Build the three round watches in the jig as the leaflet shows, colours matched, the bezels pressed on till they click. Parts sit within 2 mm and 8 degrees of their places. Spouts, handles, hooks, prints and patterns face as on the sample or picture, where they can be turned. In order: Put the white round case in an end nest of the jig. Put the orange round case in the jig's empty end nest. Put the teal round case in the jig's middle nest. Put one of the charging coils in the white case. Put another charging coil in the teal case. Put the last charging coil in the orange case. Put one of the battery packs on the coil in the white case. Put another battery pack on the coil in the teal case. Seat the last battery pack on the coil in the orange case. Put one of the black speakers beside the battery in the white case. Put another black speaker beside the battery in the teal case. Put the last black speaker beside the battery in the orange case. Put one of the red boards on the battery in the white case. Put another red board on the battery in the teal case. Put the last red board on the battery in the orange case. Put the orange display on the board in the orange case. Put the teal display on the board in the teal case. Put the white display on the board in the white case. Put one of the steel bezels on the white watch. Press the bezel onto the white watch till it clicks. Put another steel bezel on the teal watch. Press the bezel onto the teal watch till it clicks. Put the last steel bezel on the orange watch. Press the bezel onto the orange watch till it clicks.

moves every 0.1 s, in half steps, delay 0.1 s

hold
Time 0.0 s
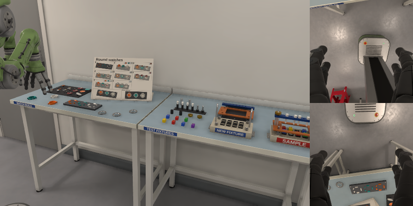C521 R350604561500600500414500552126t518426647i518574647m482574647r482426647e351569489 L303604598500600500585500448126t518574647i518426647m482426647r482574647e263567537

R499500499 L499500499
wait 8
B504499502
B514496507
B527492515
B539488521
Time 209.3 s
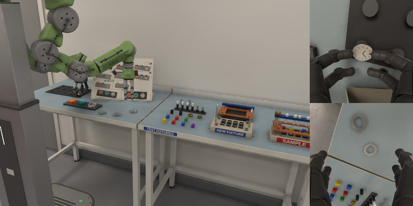C521 R462622601500600500491500600126t518426647i518574647m482574647r482426647e402578555 L368652680495599486521515597030t518524630i518478630m482482629r482518629e328586624

Lm500503500
Lt500496499i500508497m500502499r500498499
L497498497
L498476496t500497499i500506498m500499500r500501500
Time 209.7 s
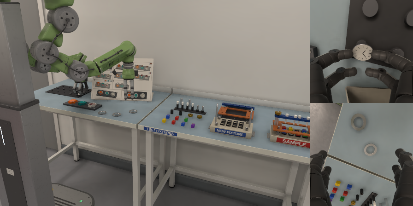C521 R462622601500600500491500600126t518426647i518574647m482574647r482426647e402578555 L368652680495599486521515597029t518524630i518478630m482485628r482515628e328586624

L500452489t500498499i500505499m500498501r500502501
L508446459501502496500i500503499m500497502r500503502
L515458424501504493500t500498499m500497501r500503501
L520476402500506492500i500502499
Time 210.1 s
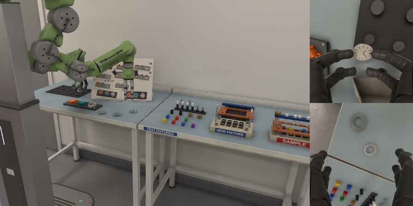C521 R462622601500600500491500600126t518426647i518574647m482574647r482426647e402578555 L370643672498599487523513596029t518524631i518479631m482483630r482517629e326588618

L526490396501506490500t500499499m500498500
L531500395500506489500r500501500
L538502397498506487500r500501501
L546500401499506486500
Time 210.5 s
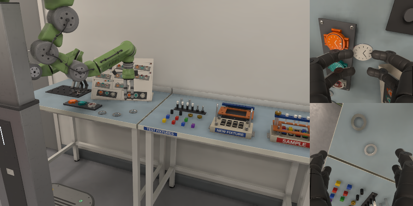C521 R462622601500600500491500600126t518426647i518574647m482574647r482426647e402578556 L376642653504599488527511596029t518524630i518479631m482481630r482519630e321591607

L552500406499508486500t500497500i500503499m500501500r500499500
L560500411499508486500t500497499i500504498m500502499r500498499
L568500421499508483500i500505498m500503499r500497499
L580500435501510482500t500496498i500506498m500503499r500497499
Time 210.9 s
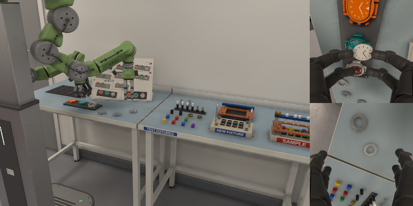C521 R462622601500600500491500600126t518426647i518574647m482574647r482426647e402578556 L390642632514598488534506594029t518524631i518479631m482482629r482518629e319595598

L583502449499508483500t500496499m500502500
L565512468498506487500i500505499m500500501r500499500
L538520483498504490500t500497499i500504499r500501501
L514516494m500499501
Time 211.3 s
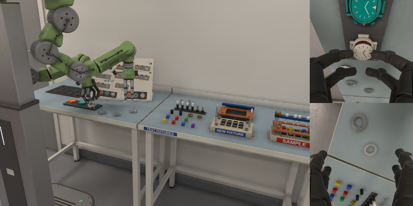C521 R462622601500600500491500600126t518426647i518574647m482574647r482426647e402578556 L403644625521597487539504592029t518524631i518479631m482484629r482516629e322596598

L501506499t500498499r500502501
Lm500499500
hold
Li500503498m500499500
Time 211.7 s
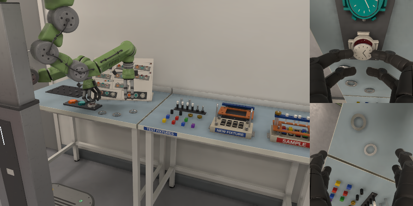C521 R462622601500600500491500600126t518426647i518574647m482574647r482426647e402578556 L404645625523596487539503592029t518524631i518479631m482483630r482518630e323596598

L497502500504500501500r500501500
L497508500506500503500i500503499m500499500
L499512499504498501500
L499510499
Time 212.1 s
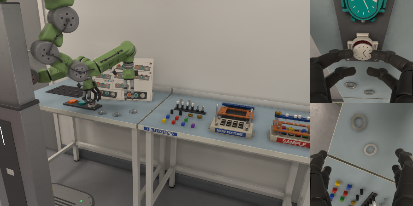C521 R462622601500600500491500600126t518426647i518574647m482574647r482426647e402578556 L404647625522597489539501592029t518524631i518478631m482482630r482518630e322596597

L496506499
L496502499
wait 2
Lt500499500i500502499
Lt500501500i500501500
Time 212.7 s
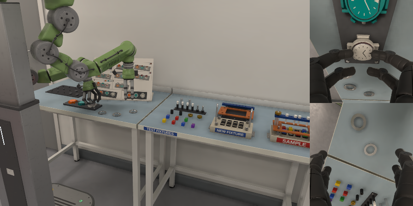C521 R462622601500600500491500600126t518426647i518574647m482574647r482426647e402578556 L404648625522597490539501592029t518524631i518479631m482482630r482519630e322596597

Li500499500m500499500r500501500
Lt500502500i500498500m500498500r500502500
Lt500504500i500495500m500494500r500506500
Lt500505499i500493499m500491500r500509500
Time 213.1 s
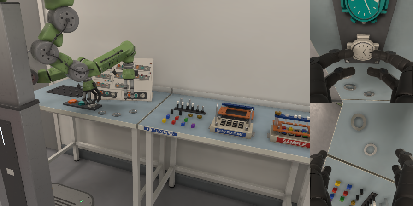C521 R462622601500600500491500600126t518426647i518574647m482574647r482426647e402578556 L404648625522597490539501592031t518525631i518478631m482481630r482519630e322596597

Lr500508500
Lm500495500
hold
Lt500499500
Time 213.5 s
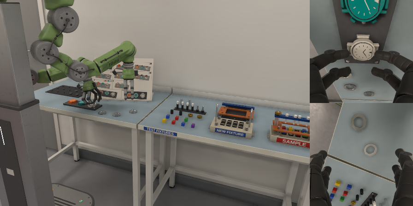C521 R462622601500600500491500600126t518426647i518574647m482574647r482426647e402578556 L404648625522597490539501592042t518530630i518471631m482472630r482528630e322596597

hold
hold
L499480499
L499464499
L499458499
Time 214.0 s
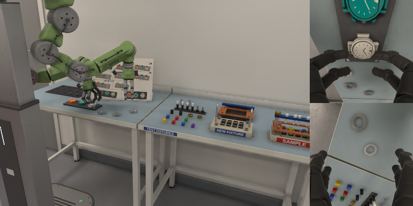C521 R462622601500600500491500600126t518426647i518574647m482574647r482426647e402578556 L404644625522597490538501592041t518529630i518471631m482472630r482529630e322596597

L499466499
L499478499
hold
hold
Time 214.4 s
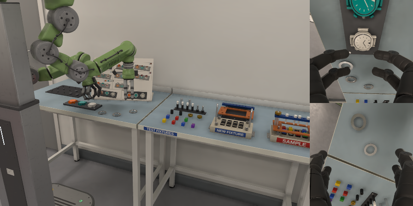C521 R462622601500600500491500600126t518426647i518574647m482574647r482426647e402578556 L404640625522597490539501592041t518529630i518471631m482472630r482529630e323595597

hold
B499497500
B497490500
B493478500
B489467500
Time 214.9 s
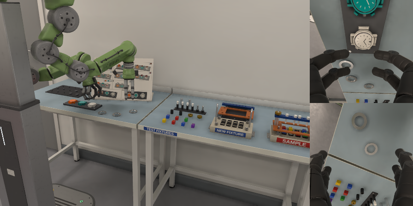C521 R463621600501600500491500600126t518426647i518574647m482574647r482426647e404578554 L405640624522597489539501592041t518529630i518471631m482472630r482529630e324595596

B485457500
B483449500
B481445500
B481443501
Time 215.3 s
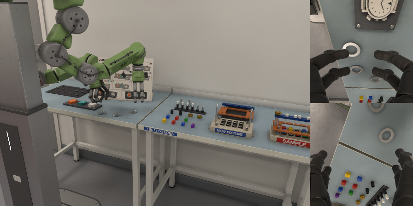C521 R479622586500600500491500600126t518426647i518574647m482574647r482426647e417578543 L421640610522597490539501592041t518529630i518471631m482472630r482529630e338595585

B481443501
B483446500
B484453500
B487461500
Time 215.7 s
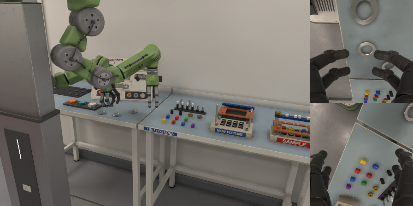C521 R497622570500600500491500600126t518426647i518574647m482574647r482426647e436578527 L440640594522597490539501592041t518529630i518471631m482472630r482529630e356595569

B490470500
B494481500
hold
hold
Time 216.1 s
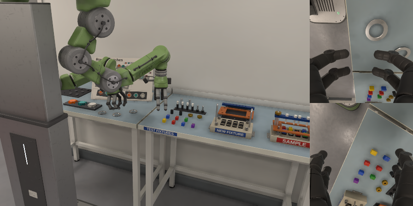C521 R506622562500600500491500600126t518426647i518574647m482574647r482426647e446578518 L449640586522597490538501592041t518529630i518471631m482472630r482529630e367595559

L494500503500498500500t500501500m500499500 B500500500
L496500504499486501500t500502500i500498500m500497500r500502500
L500500503499472504500
L499500504499458507500
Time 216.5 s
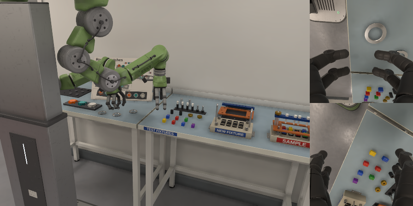C521 R505621563500600500490500600126t518426647i518574647m482574647r482426647e447578517 L448640588522597490532502595043t518530630i518470631m482470630r482529630e367595559

L495500509498448509500
L492502512496444510500
L489502515496444510500
L489502515496442510500
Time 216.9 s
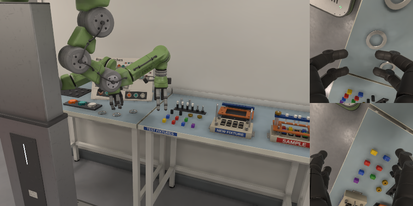C521 R506622563500600500491500600126t518426647i518574647m482574647r482426647e447578517 L447640590517598496490505599045t518530630i518469631m482469630r482530630e368595559

L491500513498442509500
L493500513498444509500
L493500513496444510500
L493502513496442510500
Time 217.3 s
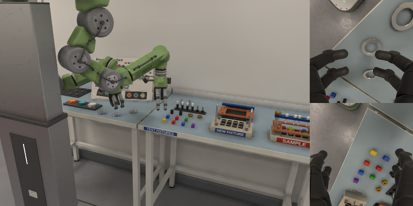C521 R506622563500600500491500600126t518426647i518574647m482574647r482426647e447578517 L445641593512599500455506589045t518530630i518469631m482469630r482530630e370595560

L492502512496442510500
L493502510498444509500
L493504510499444510500
L493506510498446509500
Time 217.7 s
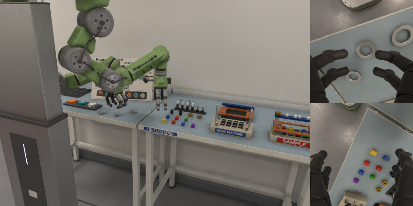C521 R506622563500600500491500600126t518426647i518574647m482574647r482426647e447578517 L444642596504600501419503559045t518530630i518469631m482469630r482530630e373594562

L493510510498450509500
L493524507497470506500
L495534506
L494524503
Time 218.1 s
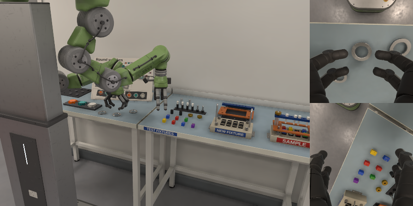C521 R506622563500600500491500600126t518426647i518574647m482574647r482426647e447578517 L443646597500600499408500538045t518530630i518469631m482469630r482530630e375594563

L497508500501500499500
hold
hold
L497512497
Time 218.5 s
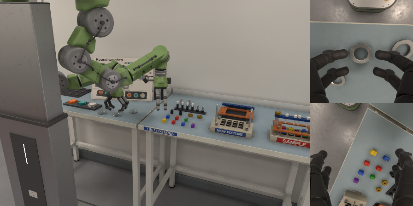C521 R506622563500600500491500600126t518426647i518574647m482574647r482426647e447578517 L443648598500600500408500538045t518530630i518469631m482469630r482530630e375594563

L498526496
L498528496
L500522497
L499518499
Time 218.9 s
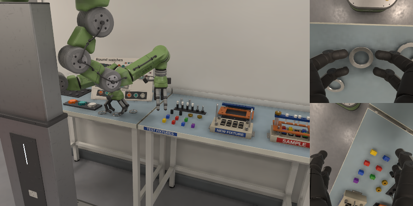C521 R506622563500600500491500600126t518426647i518574647m482574647r482426647e447578517 L443653597500600500408500538045t518530630i518469631m482469630r482530630e374595562

L499516499
L499510499
hold
hold
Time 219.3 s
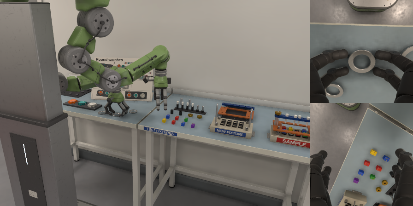C521 R506622563500600500491500600126t518426647i518574647m482574647r482426647e447578517 L443655597500600500408500538045t518530630i518469631m482469630r482530630e374595562

hold
Lt500494500i500505500m500505500r500495500
Lm500510500
Lt500495500i500505500m500505500r500495500
Lt500497500i500505500m500504500r500495500
Lt500502500i500505500m500499500r500500501
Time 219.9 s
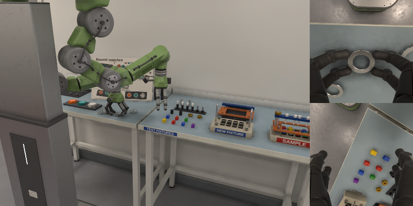C521 R506622563500600500491500600126t518426647i518574647m482574647r482426647e447578517 L443655597500600500408500538035t518525630i518474630m482474631r482526631e374595562

Lt500500499i500504498m500505498r500496498
Lt500497498i500508496m500510496r500491496
Lt500493497i500512494m500514495r500486494
Lm500513495
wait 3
L497474500
L492448503
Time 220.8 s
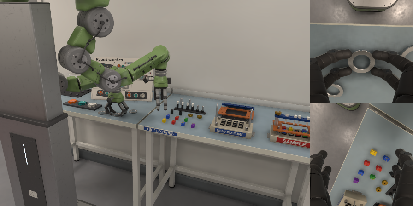C521 R506622563500600500491500600126t518426647i518574647m482574647r482426647e447578517 L443655597500600500408500538034t518526630i518476630m482475630r482526631e374595562

L477432516
L452438532
L431458548
L417482557
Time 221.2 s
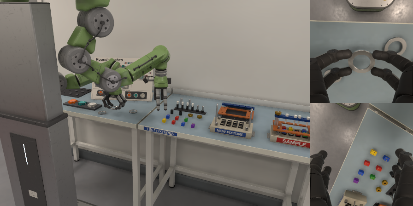C521 R506622563500600500491500600126t518426647i518574647m482574647r482426647e447578517 L437642602501600500408501538034t518526630i518476630m482475630r482526631e370595563

L412498560
L412500560
L415500560
L415500560
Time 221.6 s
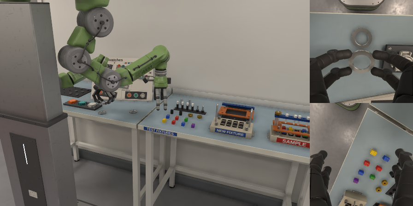C521 R506622563500600500491500600126t518426647i518574647m482574647r482426647e447578517 L421642613501600500408501538034t518526630i518476630m482475630r482526631e364595563

L413502559
L420508554
L448522536
L475534515
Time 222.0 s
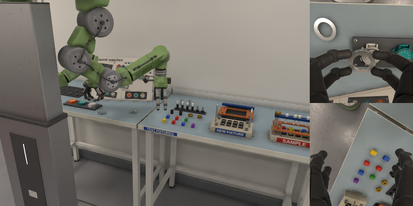C521 R506622563500600500491500600126t518426647i518574647m482574647r482426647e447578517 L402643626501600500408501538034t518526630i518476630m482475630r482526631e358596564

L493524502
L499510499
hold
hold
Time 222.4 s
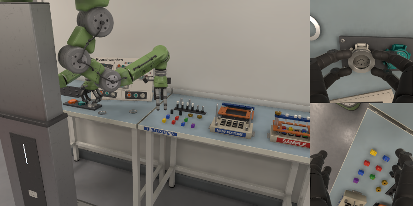C521 R506622563500600500491500600126t518426647i518574647m482574647r482426647e447578517 L400647627500600500408500538034t518526630i518476630m482475630r482526631e358597564

L497508500503500500500
L497516500
L499514499
hold
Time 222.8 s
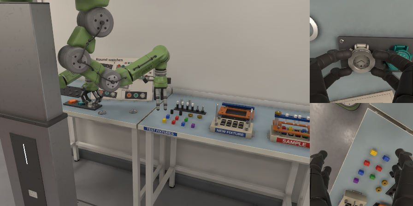C521 R506622563500600500491500600126t518426647i518574647m482574647r482426647e447578517 L400649627500600501408500538034t518526630i518476630m482475630r482526631e357597563

hold
hold
Lt500497499i500506498m500507498r500493497
Lt500500499i500501500m500501500r500499500
Lt500501500i500499500m500499500r500501500
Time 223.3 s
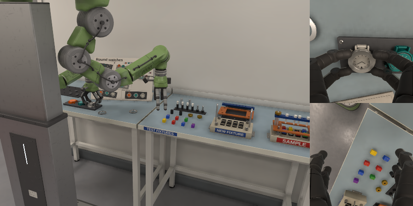C521 R506622563500600500491500600126t518426647i518574647m482574647r482426647e447578517 L400650627500600501408500538034t518526630i518476630m482475630r482526631e357597563

Lt500502500i500498500m500498500r500502500
Lt500503500i500497500m500497500r500503500
Lt500504500i500497500m500496500r500503500
Li500495500m500496500r500503500
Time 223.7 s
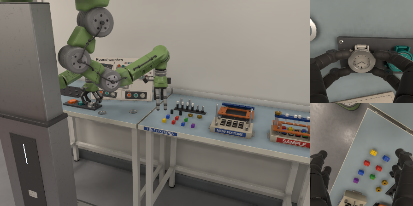C521 R506622563500600500491500600126t518426647i518574647m482574647r482426647e447578517 L400650627500600501408500538040t518529630i518473630m482472630r482529631e357597563

Lt500502501
hold
hold
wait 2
L499488499
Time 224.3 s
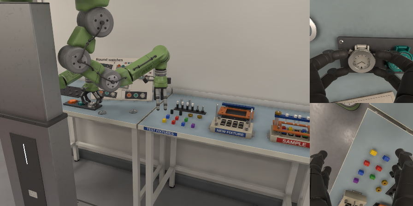C521 R506622563500600500491500600126t518426647i518574647m482574647r482426647e447578517 L400650627500600501408500538046t518531631i518469631m482469630r482531631e357597563

L499480499499500501500
L500484500
L499494499
L499498499
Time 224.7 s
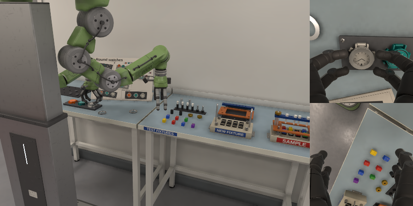C521 R506622563500600500491500600126t518426647i518574647m482574647r482426647e447578517 L400647627499600500408499538046t518531631i518469631m482469630r482531631e358597564

hold
Lt500499500i500503500m500503500r500497500
Lt500493500i500508500m500508500r500491500
Lt500490500i500512500m500512500r500487500
Lt500488500i500512500m500512500r500488500
Lt500491500i500505500m500505500r500494499
